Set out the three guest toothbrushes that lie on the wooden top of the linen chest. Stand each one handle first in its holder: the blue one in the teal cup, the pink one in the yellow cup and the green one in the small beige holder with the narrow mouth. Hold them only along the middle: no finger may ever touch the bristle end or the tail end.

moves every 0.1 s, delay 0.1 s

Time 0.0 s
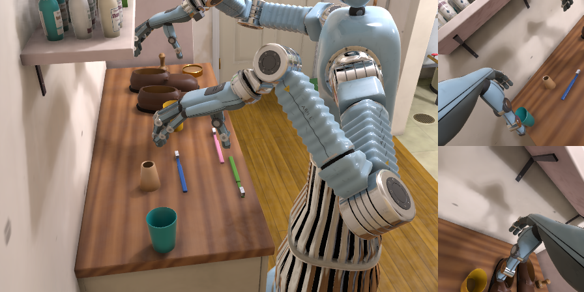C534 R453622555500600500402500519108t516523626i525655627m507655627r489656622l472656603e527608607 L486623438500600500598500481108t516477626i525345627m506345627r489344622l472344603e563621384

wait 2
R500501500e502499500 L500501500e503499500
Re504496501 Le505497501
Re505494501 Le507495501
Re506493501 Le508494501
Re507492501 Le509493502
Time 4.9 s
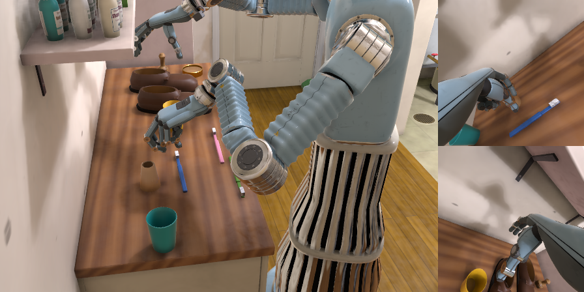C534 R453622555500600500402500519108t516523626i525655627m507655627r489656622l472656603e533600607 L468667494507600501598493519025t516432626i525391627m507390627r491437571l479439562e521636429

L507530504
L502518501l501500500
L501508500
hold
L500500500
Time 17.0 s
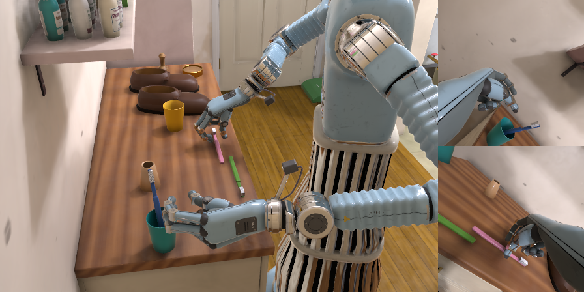C534 R497678529507600501401507485027t516567626i526611627m506611627r490563572l479560563e556632607 L482639408439511578579499562028t516433626i526389627m507389628r491437571l479440562e612622400

R500510499
R499513500
R500512499t500502502i500496500m500496500
R500509500t500503500
R501507500t500503501i500498500m500498500l501500500
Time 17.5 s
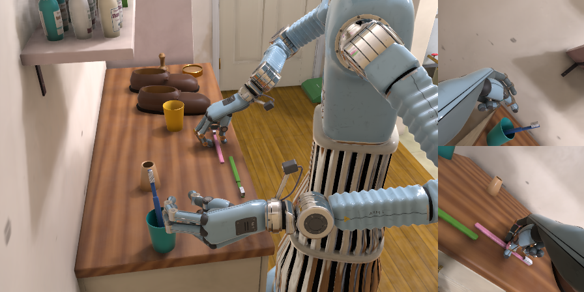C534 R497683529506600501401506484024t516569627i526609627m506609627r490563572l479560563e557633607 L482639408439511578579499562028t516433626i526389627m507389628r491437571l479440562e612622400

Rt500506499i499497500m500497499r500500497l501500497
Rt500507499i499496500m500497499r500500496l501500496
Rt500508499i499495500m500496499r500500496
R503506501t500505499i500495500m500496499r500500496l501500496
Rt500507496i500491500m500493499r500500496
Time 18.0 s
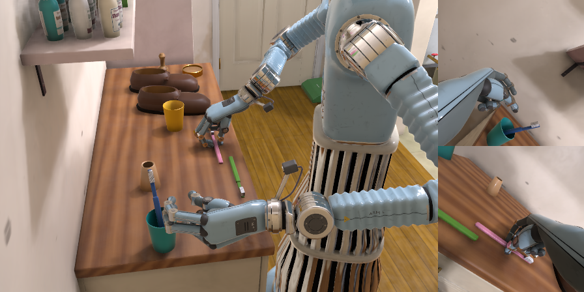C534 R496683528506600501401506484011t516578627i525605626m506605626r491562568l479561559e557634607 L482640408439511578579499562028t516433626i526389627m507389628r491437571l479440562e612622400

Rt501508496m500492499r500500496l501500497
Ri499492500r500500496l500500497
Rt501508497i499494500r499500496l500500497
Rr499500496l500500497
Rm500495499r499501497l500501497
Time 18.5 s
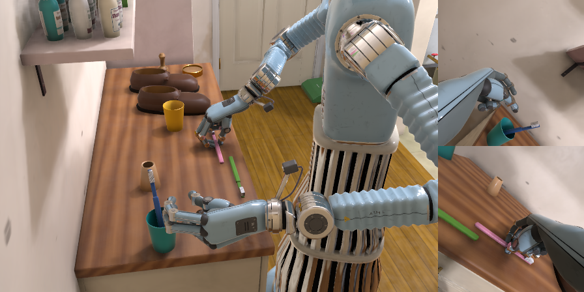C534 R496683528506600501401506484008t516577626i525601626m507602626r491562562l479561554e557634607 L482639408439511578579499562028t516433626i526389627m507389628r491437571l479440562e612622400

R502501502
R502494501502500499500
R500480501505498500500r500502499l501501499
R498464500510496502500e474483497
R495457502515494503500
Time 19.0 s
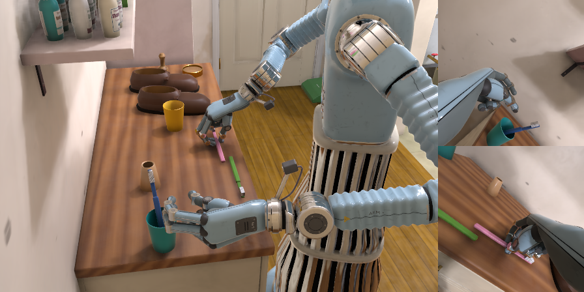C534 R497678529506600506402507483008t516577626i525601627m507602627r490563559l478563551e552630606 L482639408439511578579499562028t516433626i526389627m507389628r491437571l479440562e612622400

R491456505518493503500t502509497r499502499
R486458508518493504500
R483461511518493504500
R480465514518493505500
R478468516517494506500e482467501
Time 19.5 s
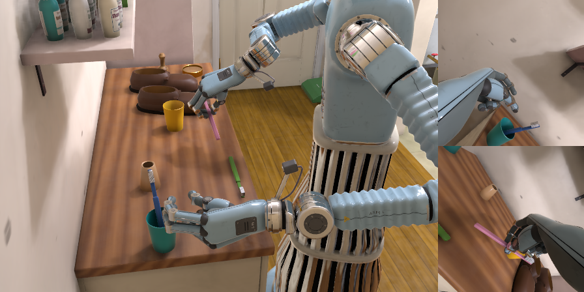C534 R489655535495593537404506472008t517577626i526602627m507602627r490565558l478563551e536616604 L482639408438511578578499562028t516433626i526389627m507389628r491437571l479440562e612622400

R477472517517494506500
R477475517517493506500
R477479517517493507500
R477482518516493508500
R477486518516493508500
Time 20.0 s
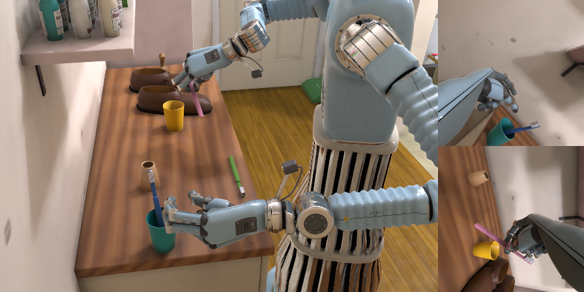C534 R477642544481577561407506463008t517577626i526602627m507602627r490565558l478563551e532603605 L482640408439511578579499562028t516433626i526389627m507389628r491437571l479440562e612622400

R478490519516493508500
R479493518516493509500
R480495517515493510500
R483498514515493510500
R486500512515493510500e504496505
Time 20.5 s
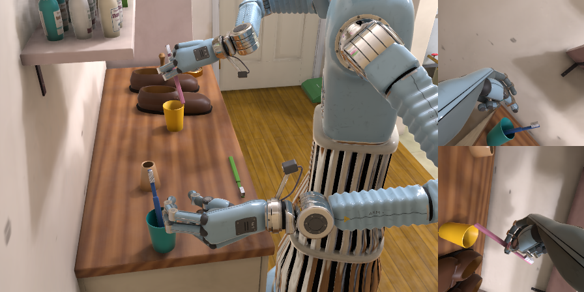C534 R464635554461551577412504453008t517577626i526602627m507602627r490565558l478563551e534597609 L482639408439511578579499562028t516433626i526389627m507389628r491437571l479440562e612622400

R490501509514494510500
R494502506513494509500
R498502503510495507500
R500502502506496505500
R501501501504498503500
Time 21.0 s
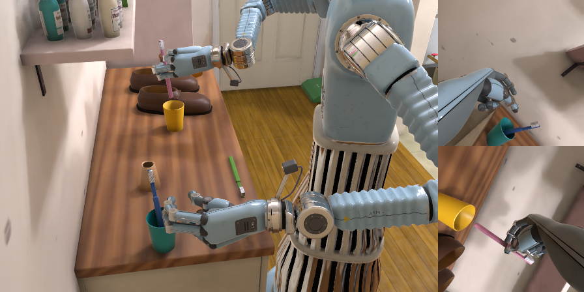C534 R459634559446523581417502444008t517577626i526602627m507602627r490565558l478563551e536597611 L482639408439511578579499562028t516433626i526389627m507389628r491437571l479440562e612622400

hold
R500500499
hold
hold
hold
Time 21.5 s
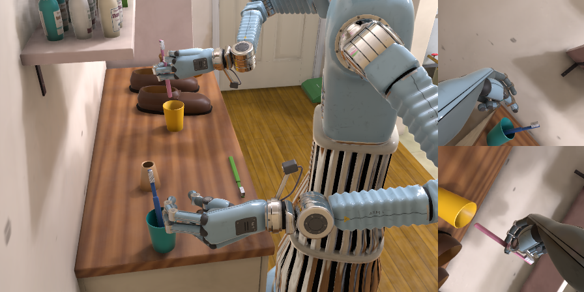C534 R459635559444519581418502443008t517577626i526602627m507602627r490565558l478563551e536598611 L482639408439511578579499562028t516433626i526389627m507389628r491437571l479440562e612622400

R501507500
R501515499t502508497i499494498
R501523499
R501529499e500516495
R502532498e500518493
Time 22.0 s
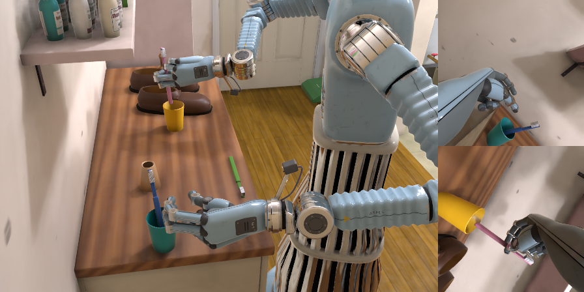C534 R459642558444519581418502443008t517577626i526601627m507602627r490565558l478563551e536602610 L482639408439511578579499562028t516433626i526389627m507389628r491437571l479440562e612622400

R502532499e502519494
R501530499e502518494
R501527499e502516494
R501520499e502511496
R501512500e501506497
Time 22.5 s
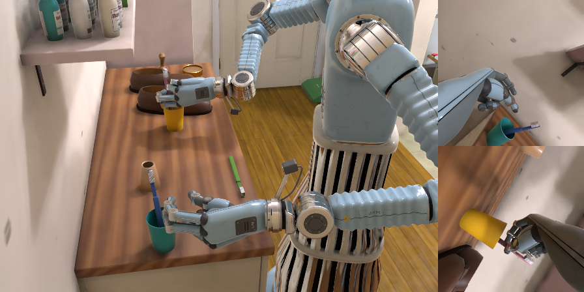C534 R459659558444519581418502443008t517577626i526601627m507601627r490565558l478563551e537613606 L482639408439511578579499562028t516433626i526389627m507389628r491437571l479440562e612622400

R500505500
R500501500
hold
hold
Rt501506498i499495499m500496499
Rt500502500i500498500m500499500
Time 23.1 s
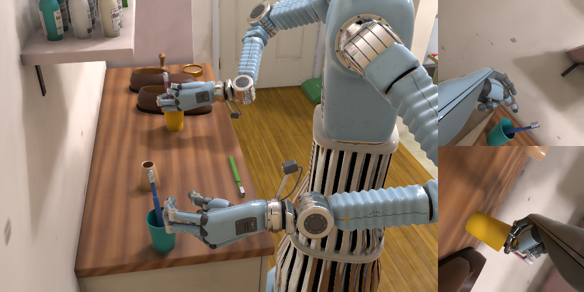C534 R460660558444519581418502443008t517577626i526601627m507601627r490565558l478563551e537614606 L482639408439511578579499562028t516433626i526389627m507389628r491437571l479440562e612622400

R501499499t500499500i500501500m500501500l500500501
Rt500497500i500503500m500503500l500500501
R501500499t500496501i500505500m500505500l501500500
R502500498t499487500i500509500m500509500r501497504l501498504
R505499494t499492500i500507500m500507500r500499504l501500504
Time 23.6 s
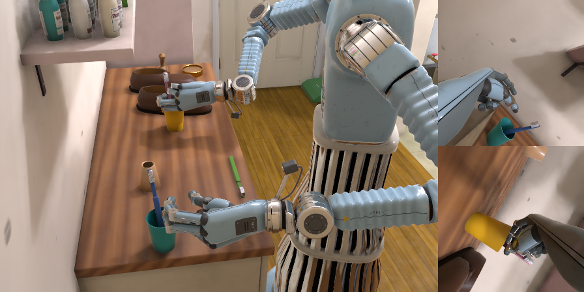C534 R460660557444519581418502443015t517573627i526605627m507605627r490565558l478563552e537614605 L482639408439511578579499562028t516433626i526389627m507389628r491437571l479440562e612622400

R509497489499500500500t499494500r500499509l501499507
R512492485495500496500r500500506l501501504
R513488484490500492500t500502500r500500503l502498505
R512486486487500490500r500500503l501499504
R510485487486501489500l501499503
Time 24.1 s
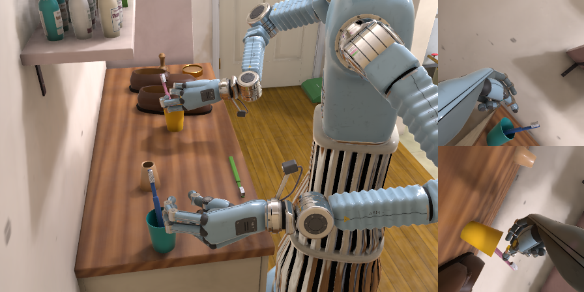C534 R465658551445529579418502442032t516563629i526611627m507611627r491563567l479562559e537614605 L482639408439511578579499562028t516433626i526389627m507389628r491437571l479440562e612622400

R509484488485501488500t500501499r500500503l501500502e497484506
R509484488485501488500r500500503
R510486487485501488500
R511489485485501488500
R512490483485501489500
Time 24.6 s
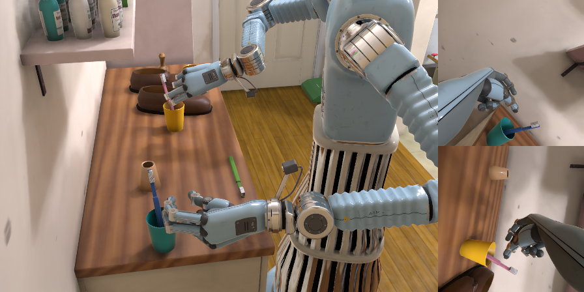C534 R471651543458563565418505443029t516566627i526611627m507611627r491563571l479560563e536606608 L482639408439511578579499562028t516433626i526389627m507389628r491437571l479440562e612622400

R514491481485502489500
R516493478485502488500
R518495476485502489500e494500494
R520497473484503489500
R521498471484504489500
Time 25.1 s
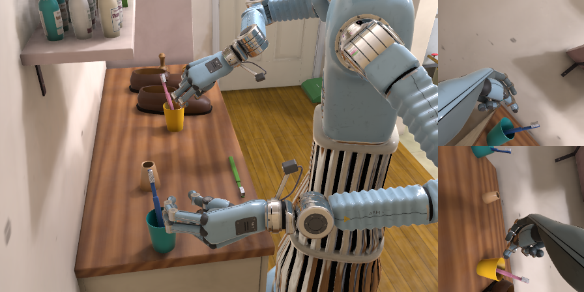C534 R481648530476586545417506444029t516567627i526611627m507611627r491563572l479560563e533606605 L482640408439511578579499562028t516433626i526389627m507389628r491437571l479440562e612622400

R523501468485505489500
R525505467485506490500
R527509464486507492500
R529513461487509493500
R529517460489510494500e495533461
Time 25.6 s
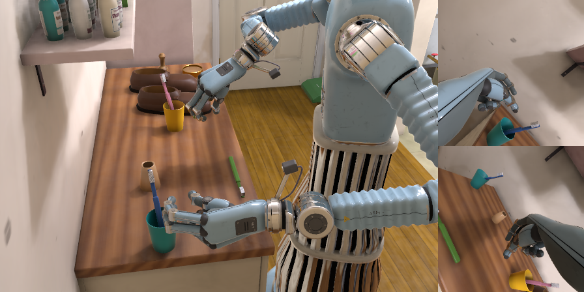C534 R494650512495597522413506450029t516567627i526611627m507611627r491563572l479560563e530616596 L482639408439511578579499562028t516433626i526389627m507389628r491437571l479440562e612622400

R529521461490511495500e499533458
R527528465492513497500
R523534469494515498500
R517538478496515499500
R511539487497513499500
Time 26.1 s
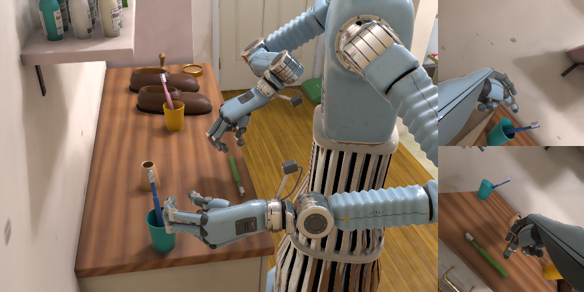C534 R510666490506600504404507474029t516567627i526611627m507611627r491563572l479560563e534639570 L482639408439511578578499562028t516433626i526389627m507389628r491437571l479440562e612622400

R505531495498508499500e513514492
R502519499499503500500
R500509500
hold
R500500501
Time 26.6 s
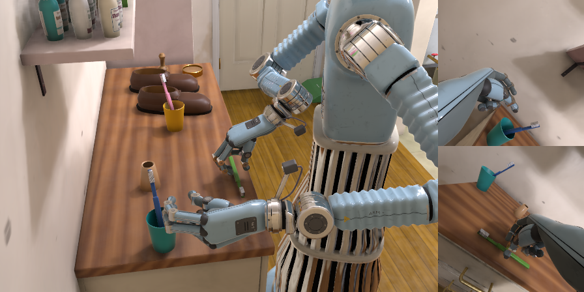C534 R512678487506600501401507484029t516567627i526611627m507611627r491563572l479560563e538643568 L482640408439511578579499562028t516433626i526389627m507389628r491437571l479440562e612622400

hold
hold
hold
R499505501
R498510502500501500500
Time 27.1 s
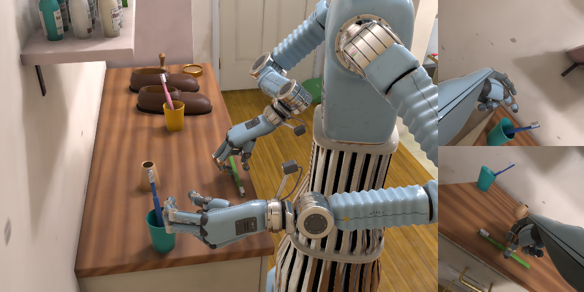C534 R511679488507600501402507484029t516567627i526611627m507611627r491563572l479560563e538643569 L482639408439511578579499562028t516433626i526389627m507389628r491437571l479440562e612622400

R498513502
R499513501t500502502i500496501m500496501
R499510501t500504500
R500506500t500505500i500499500m500499500r500500499l501500499
R502506501501500499500t500507498i500498500m499498499r500500496l501500497
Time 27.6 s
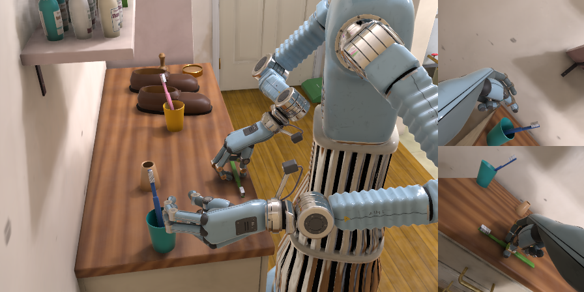C534 R510683488506600500401506485022t516570627i526608626m507608627r491563571l479560563e540644570 L482639408439511578579499562028t516433626i526389627m507389628r491437571l479440562e612622400

Rt501509496i499496500m499497499l501500496
Rt501508496i499495500m500496499r500500496l501500496
Rr499500496l501500496
Rm500498500r499500496
R502504501i500497501r499500496l501500497
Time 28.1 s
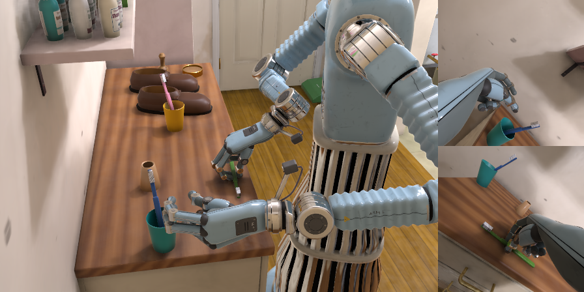C534 R510683488506600501401506485010t517580625i525606625m507606626r491562565l479561557e540644569 L482639408439511578579499562028t516433626i526389627m507389628r491437571l479440562e612622400

Rt500505498i500492501m500493500r500500496l500500497
Rr500500496l500500497
Rl500500497
Rt500507498i499495500r499501498l500501497
Rt500508498r499502498
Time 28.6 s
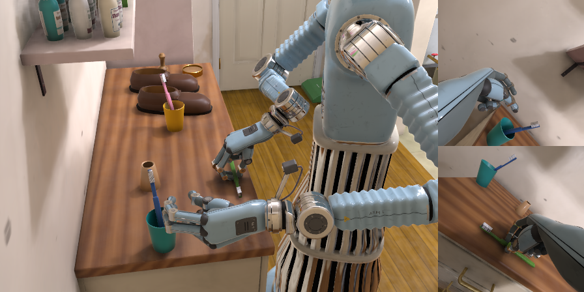C534 R510683488506600501401506485009t517578626i526604626m507603627r491562560l478561552e540644569 L482639408439511578579499562028t516433626i526389627m507389628r491437571l479440562e612622400

R503504501t501508497
R502497501500500499500r500502499l501501499
R501488501498500498500e496496503
R497473501492501498500e496494509
R493462502486503498500e498494514
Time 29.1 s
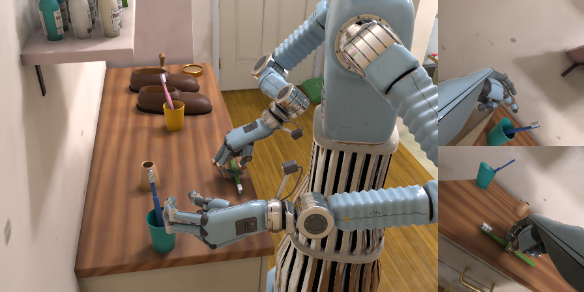C534 R510678488508600495401507485008t517579625i525604627m507603627r491564558l478563551e539643571 L482639408439511578579499562028t516433626i526389627m507389628r491437571l479440562e612622400

R487459501483503498500e499494517
R481461500482503498500e500494517
R475465499481503498500e501495516
R470468498481504498500e501495514
R465471498481504499500e501496511
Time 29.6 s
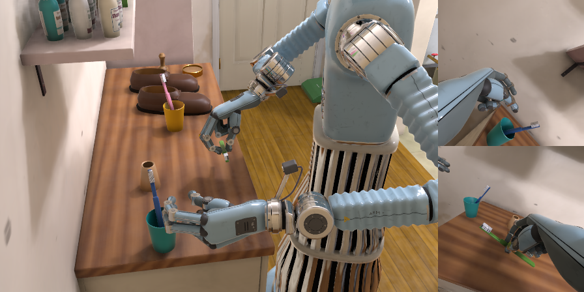C534 R499657486511592462401507489008t517579625i525604627m507603627r491564558l478563551e539640579 L482639408439511578579499562028t516433626i526389627m507389628r491437571l479440562e612622400

R462474498481504499500e502498509
R462477497481503499500e503500506
R463480497481504500500e504502503
R463484497481504501500e504504500
R462487496480504500500e505506497
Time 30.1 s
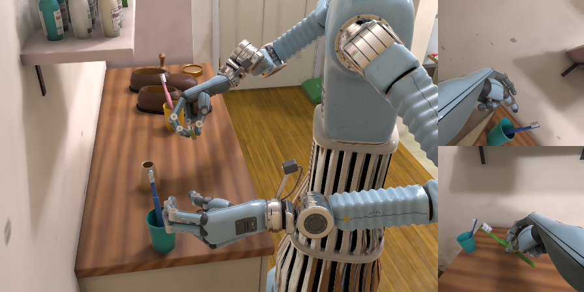C534 R480645483509575435400506493008t517579625i525604627m507603627r491564558l478563551e539639582 L482639408439511578579499562028t516433626i526389627m507389628r491437571l479440562e612622400

R462491496480504500500e505508493
R463494496481504501500e505509490
R466498496481504501500e506511487
R469500496481504501500e507511485
R475501497481504501500e509513484
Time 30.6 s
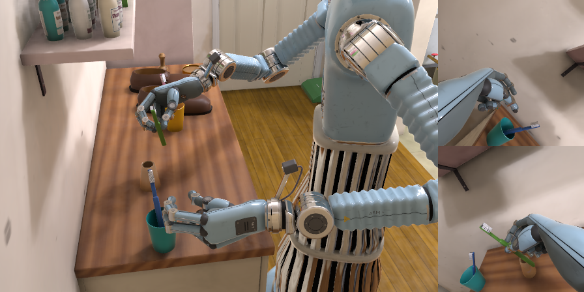C534 R458639480504544410400504497008t517579625i525604627m507603627r491564558l478563551e541643577 L482639408439511578578499562028t516433626i526389627m507389628r491437571l479440562e612622400

R481503497481505502500e511515483
R487505498483504502500e513516483
R493505498485503501500e513514484
R497504499488503501500e512511487
R500503500493502501500
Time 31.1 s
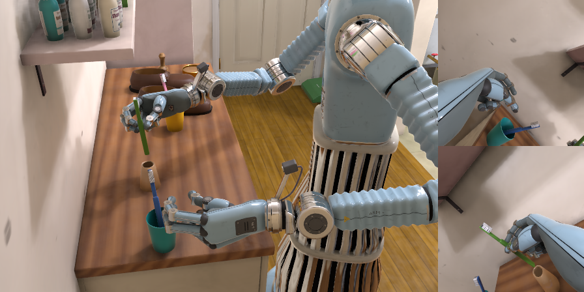C534 R451639479498517401400501502008t517579625i525604627m507603627r491564558l478563551e546648571 L482639408439511578579499562028t516433626i526389627m507389628r491437571l479440562e612622400

R501501499497501500500
hold
R500500500
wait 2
R501504500
R501509500t502508497i499494499r499501499
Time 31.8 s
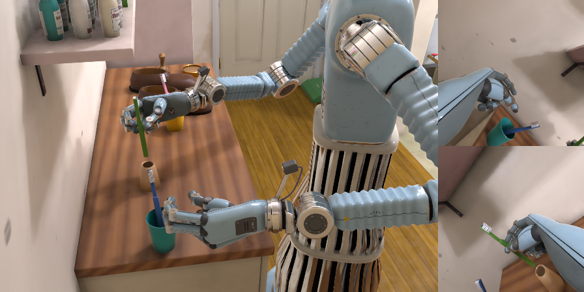C534 R451639479497513401400501503008t517579625i525604627m507603627r491564558l478563551e548650569 L482639408439511578579499562028t516433626i526389627m507389628r491437571l479440562e612622400

R502512501
R502513501
R501515502
R501515502
R501519502
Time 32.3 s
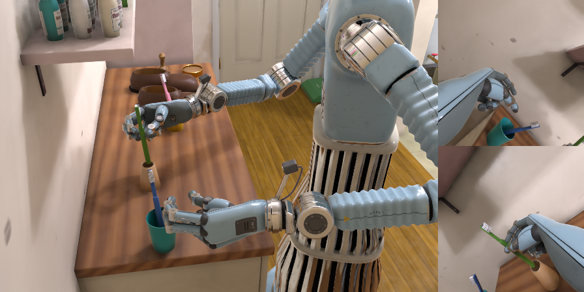C534 R452645479497513401400501503008t517579626i525604627m507603627r490565557l478563551e550651569 L482639408439511578579499562028t516433626i526389627m507389628r491437571l479440562e612622400

R501523502
R500525501
R500523500
R501517500
R501510501
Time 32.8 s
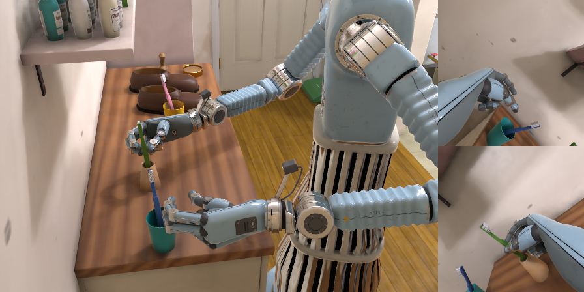C534 R452658479497512401400501503008t517579626i525604627m507603627r490565557l478563551e551652568 L482640408439511578579499562028t516433626i526389627m507389628r491437571l479440562e612622400

R500504501
hold
R500500500
hold
Rt501506498i499496499m499496499
Rt500502500i500499500m500499500
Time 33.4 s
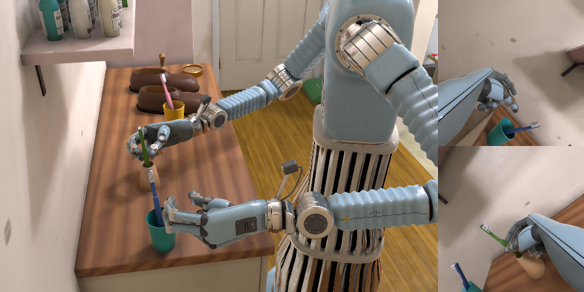C534 R452660480497513401400501503008t517579626i525604627m507603627r490565557l478563551e551652568 L482639408439511578579499562028t516433626i526389627m507389628r491437571l479440562e612622400

R500499501t500499500i500501500m500501500l500500501
R500499502t500496500i500503500m500503500l500500501
Rt500496501i500505500m500505500l501500500
R501500502t499487500i500508500m500508500r500499506l501498504
R501499503t500494501i500504500m500505500r500499505l501499504
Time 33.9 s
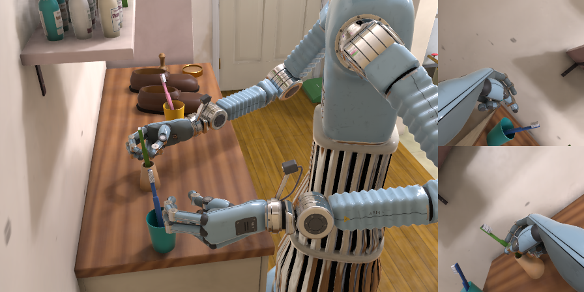C534 R452660480497513401400501503017t517574627i525608627m507608627r490565558l478563552e551652569 L482639408439511578579499562028t516433626i526389627m507389628r491437571l479440562e612622400

R501496508t500489501i500510500m500511500r500499509l501499507
R501491514t499486501r500500505l501501504
R502478522t499491500r500501505l501500502
R503466528r500500503l501500502
R503461530t501503498r500500503
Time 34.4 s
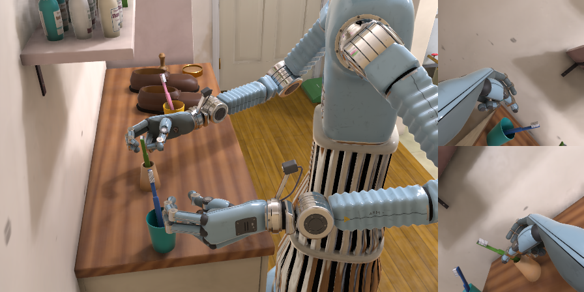C534 R453655486497513401400501504047t515555629i525619627m507619627r490564567l478562559e552651575 L482640408439511578579499562028t516433626i526389627m507389628r491437571l479440562e612622400

R503464528r500500502l501500502
R502473521r500500502
R502484513r500500502l501500501
R501493506l501499501
R500497502
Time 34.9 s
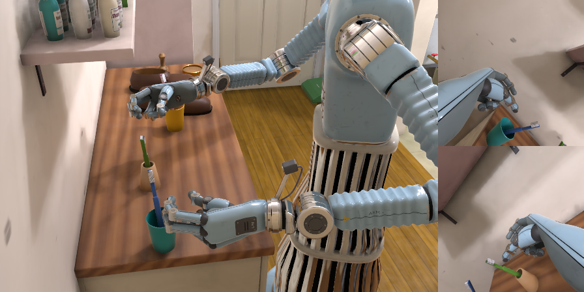C534 R454639499497513401400501504044t516559627i525619627m507620627r491563571l479561561e552645588 L482639408439511578579499562028t516433626i526389627m507389628r491437571l479440562e612622400

hold
Rl501500501
hold
hold
hold
